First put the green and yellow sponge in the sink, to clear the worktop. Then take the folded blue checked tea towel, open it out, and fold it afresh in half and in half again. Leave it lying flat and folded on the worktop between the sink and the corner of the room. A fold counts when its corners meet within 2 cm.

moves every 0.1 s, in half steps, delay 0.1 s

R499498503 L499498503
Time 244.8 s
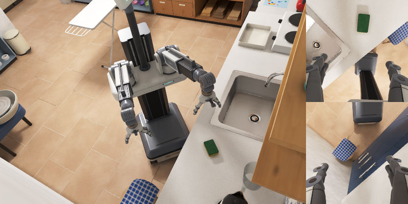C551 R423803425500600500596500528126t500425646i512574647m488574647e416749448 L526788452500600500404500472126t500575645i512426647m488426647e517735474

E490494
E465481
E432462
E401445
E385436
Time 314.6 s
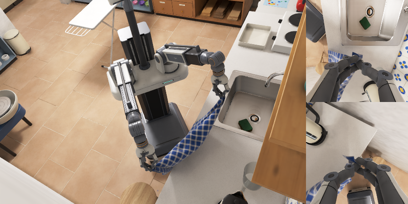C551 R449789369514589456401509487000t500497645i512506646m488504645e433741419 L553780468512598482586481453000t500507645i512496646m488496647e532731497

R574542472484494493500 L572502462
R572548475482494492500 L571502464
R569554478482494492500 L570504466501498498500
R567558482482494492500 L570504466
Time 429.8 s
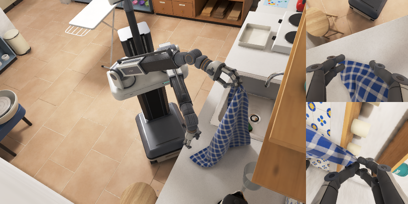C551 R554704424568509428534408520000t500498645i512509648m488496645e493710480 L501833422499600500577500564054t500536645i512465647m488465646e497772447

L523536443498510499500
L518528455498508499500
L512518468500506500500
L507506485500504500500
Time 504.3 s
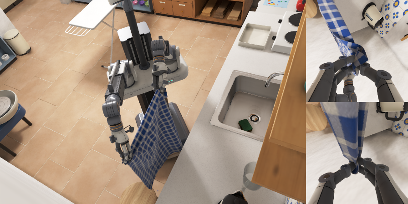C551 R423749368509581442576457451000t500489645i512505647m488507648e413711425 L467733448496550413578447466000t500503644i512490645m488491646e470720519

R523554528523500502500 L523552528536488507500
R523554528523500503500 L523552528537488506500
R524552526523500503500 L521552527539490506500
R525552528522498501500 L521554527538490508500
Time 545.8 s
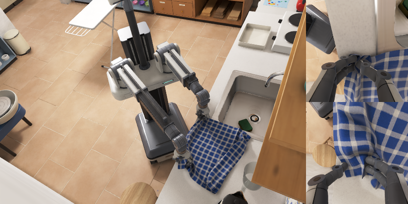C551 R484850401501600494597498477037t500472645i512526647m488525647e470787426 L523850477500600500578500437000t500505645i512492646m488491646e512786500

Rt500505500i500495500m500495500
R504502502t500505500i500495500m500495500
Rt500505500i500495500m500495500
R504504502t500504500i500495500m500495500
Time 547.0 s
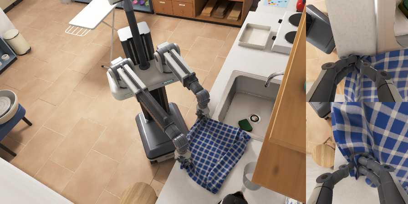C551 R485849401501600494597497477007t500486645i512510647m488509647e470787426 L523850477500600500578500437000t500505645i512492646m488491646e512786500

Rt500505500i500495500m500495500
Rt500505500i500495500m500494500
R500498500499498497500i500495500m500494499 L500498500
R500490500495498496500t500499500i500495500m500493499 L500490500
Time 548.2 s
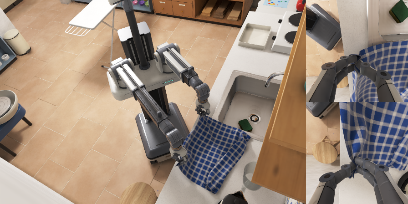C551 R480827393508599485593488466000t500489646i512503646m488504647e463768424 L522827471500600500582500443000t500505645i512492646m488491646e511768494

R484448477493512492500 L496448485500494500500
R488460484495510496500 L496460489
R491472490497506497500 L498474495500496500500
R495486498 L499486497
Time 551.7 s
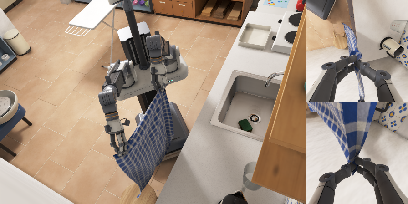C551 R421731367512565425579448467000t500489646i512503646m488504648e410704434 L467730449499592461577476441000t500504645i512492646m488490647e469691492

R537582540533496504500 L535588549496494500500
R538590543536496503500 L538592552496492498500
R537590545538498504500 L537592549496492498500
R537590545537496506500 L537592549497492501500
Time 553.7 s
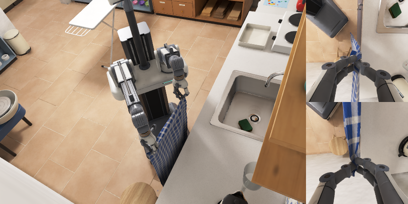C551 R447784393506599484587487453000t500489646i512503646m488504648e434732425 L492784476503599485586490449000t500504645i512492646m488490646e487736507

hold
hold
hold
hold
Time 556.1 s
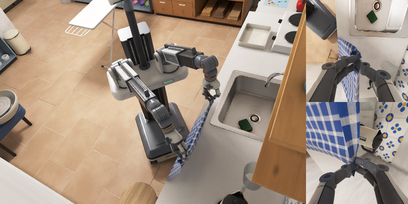C551 R489768372535572440566436462000t500490645i512503646m488504648e455732430 L535768455505599490587490452000t500504645i512492646m488490646e520720482

R551458475475506472500 L553456475497498497500
R551458475475508472500 L553456475
R547462479478506475500 L549458478497500497500
R540466483481506478500 L541464481
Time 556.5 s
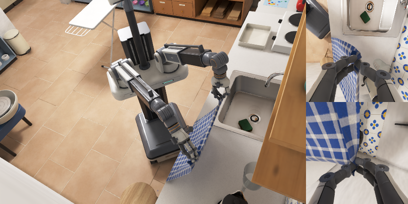C551 R502759366545551427548417472000t500490645i512503646m488504648e461735431 L547759448507599488587488452000t500504645i512492646m488490647e532710475

R528474486486504483500 L530472487
R519482491490502489500 L520480494
R508490497 L509488500498500499500
R500494500496500498500
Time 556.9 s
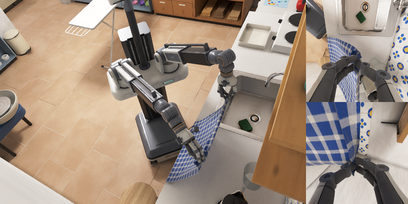C551 R507755364548541422540411477000t500490645i512503646m488504648e464736431 L552755446508599487587487452000t500504645i512492646m488490647e536706473

hold
hold
hold
hold
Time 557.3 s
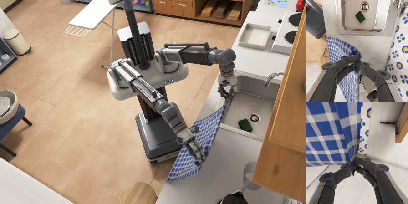C551 R507755363548541422540411478000t500490645i512503646m488504648e464737432 L553755446508599487587487452000t500504645i512492646m488490647e536706473

hold
hold
hold
hold
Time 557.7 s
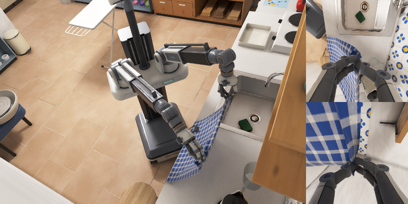C551 R507755364548541422540411478000t500490645i512503646m488504648e464737432 L553755446508599487587487452000t500504645i512492646m488490647e536706473

hold
hold
hold
hold
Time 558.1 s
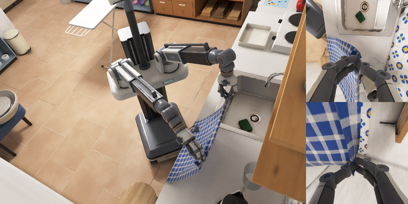C551 R507755364548541422540411478000t500490645i512503646m488504648e464737432 L553755446508599487587487452000t500504645i512492646m488490646e536706473

hold
R498512499 L497512501
R501528498 L500528500502498501500
R504548495501500503500 L501548498505498502500
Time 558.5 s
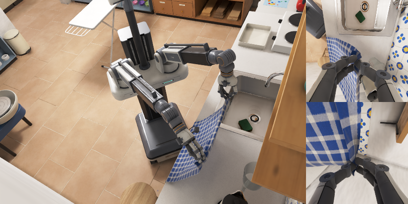C551 R507758363548541422540411478000t500490645i512503646m488504648e464739431 L553758446508599487587487452000t500504645i512492646m488490646e536709473

R504560495503500503500 L503560497507498503500
R505568494503500503500 L502568496506498505500
R504568495503500503500 L502570496506498505500
R504568495503498503500 L501570498505498502500
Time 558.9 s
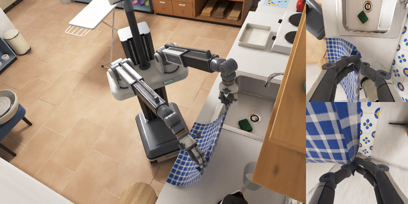C551 R508772362547543423542412477000t500490645i512503646m488504648e466750430 L554771445505600492588492453000t500504645i512493646m488491646e538720469

R503568497503498503500 L498570499505498502500
R499568497502500505500 L496572498505498502500
R498568499504500506500 L496570500
R495566502506498507500 L490568502504498502500
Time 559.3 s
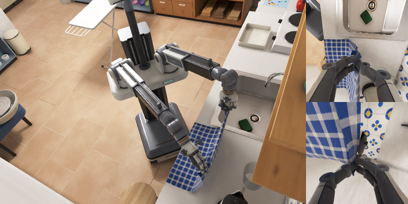C551 R509787361546546424545414475000t500490645i512503646m488504648e467761428 L553786444503600496589495454000t500504645i512493646m488491646e539733467

R487564505506498507500 L484566506
R476562509510498513500 L475562511503498503500i500521489
R468556512515496520500 L466556518
R461546518520494524500 L457550522502500501500
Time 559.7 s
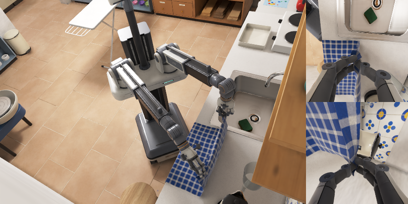C551 R506799362544553428551419471000t500490645i512503646m488504648e466767428 L550798445501600498589498455000t500504645i512493646m488491646e537742468

R455542522522494525500 L452546524502500501500
R453540523520494524500 L449542525504500502500
R451540522520494524500 L448542527
R451538522520496524500 L448542527502500501500
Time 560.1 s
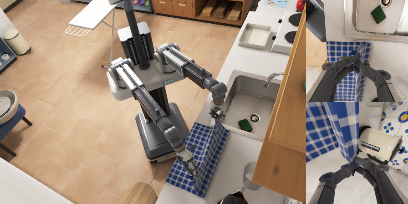C551 R497809366536570438566434464000t500490645i512503646m488504648e462767426 L540808450501600499589499455000t500504645i512493646m488491646e529751472

R450538524521496522500 L448540527
R450538524521496521500 L450540528
R450540524522494519500 L450542528
R450540524523494517500 L448542527
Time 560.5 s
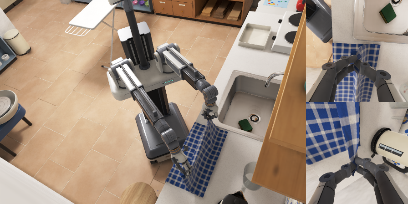C551 R485819372525584452577453457000t500490645i512503646m488504648e457768423 L529819456501600500589499455000t500504645i512493646m488491646e517761479

R449540525521496516500 L448542527
R449538525520496518500 L448540527
R450538524521496516500 L451540526
R455536522520496513500 L454536525
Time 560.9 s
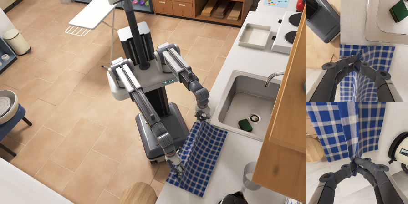C551 R476827376517592464583467454000t500490645i512503646m488504648e454771421 L519827461501600500589499455000t500504645i512493646m488491646e511767484

R460532521517496512500 L457534522
R467526516512498508500 L466526518
R475518511508500506500 L476518514
R486508507 L488508508
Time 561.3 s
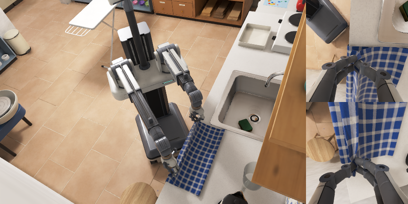C551 R468834380512596475585477453000t500490645i512503646m488504648e451774418 L512833464501600500589499455000t500504645i512493646m488491646e503773488

hold
hold
hold
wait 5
R510482498497500497500 L509482500
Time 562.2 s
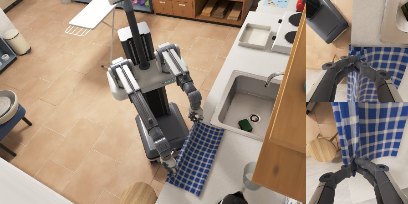C551 R467834380510597476585479453000t500490645i512503646m488504648e450775418 L511834465501600500589499455000t500504645i512493646m488491646e502774489

R520466494492502494500 L520466494
R533446491487502490500 L536446488
R539432487482504487500 L544434485502502501500
R544426485480504487500 L549426483
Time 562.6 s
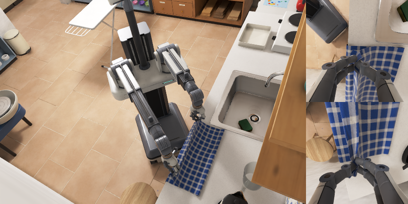C551 R472827379515594470584472453000t500490645i512503646m488504648e452769420 L516827463500600500589500455000t500504645i512493646m488491646e508766486

R546424485478504486500 L550426481
R546426485481504485500 L552426482
R544426485481504485500 L549424483
R544426485479504484500 L549424484498502499500
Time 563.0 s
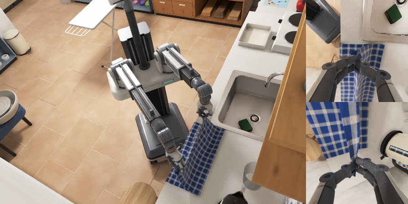C551 R482812375523587457579457455000t500490645i512503646m488504648e456760424 L527812458500600501589500454000t500504645i512493646m488491646e517754480

R544424485479504484500 L547424484
R541424486480504482500 L546422485
R539424487481504478500 L543420486496500498500
R538424488481504478500 L542420488495500496500
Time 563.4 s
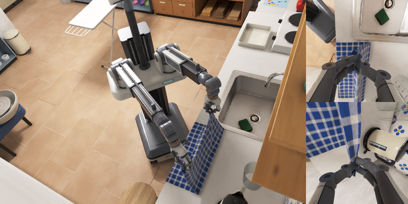C551 R491799371530578445572444460000t500490645i512503646m488504648e459754426 L535799455500600500588500453000t500504645i512493646m488491646e524744477

R537422490481506478500 L540418489494502495500
R536422488479506478500 L541418487494502495500
R536424488480504476500 L540418489
R536424488482504477500 L538420488495500498500
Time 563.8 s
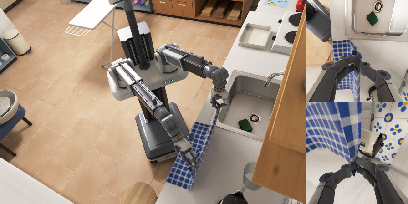C551 R500781368540563434559427466000t500490645i512503646m488504648e462747430 L545780451503600495588495452000t500504645i512493646m488491646e532726474

R535426490483504479500 L537422490495500498500
R533434491484504482500 L535430491495500496500
R526442492486504483500 L529438493495500496500
R515446496489504486500 L519444497495500496500
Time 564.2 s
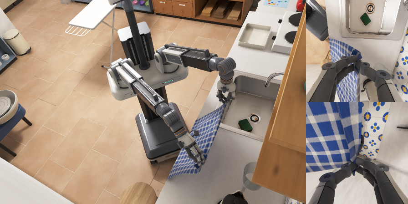C551 R508767366546549426547416473000t500490645i512503646m488504648e466742431 L553766448505600492587492452000t500504645i512493646m488491646e538714473

R506448501490502489500 L507446503494500495500
R501454503493502490500 L501450507494500495500
R498460504495502491500 L499454506494500495500
R499462502494502493500 L500460504493500497500
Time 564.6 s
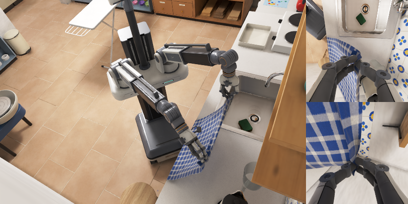C551 R510758365549542423540411477000t500490645i512503646m488504648e466739432 L555756448507599489587488452000t500504645i512493646m488491646e538707474

R499464502494502493500 L500462504493500497500
R499470502495500496500 L500466504495500498500
R499474502495500496500 L500470504497500497500
R497478501 L500476504497500497500
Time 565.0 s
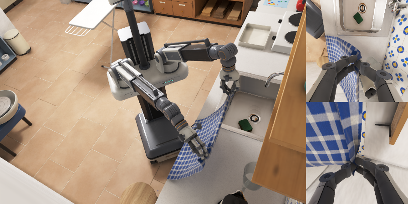C551 R510751365550537422536409480000t500490645i512503646m488504648e466735433 L556749448510598484587484453000t500504645i512493646m488491646e538701476

R497482501497502497500 L498482504
L498488504
R497496503
L498498504498500499500
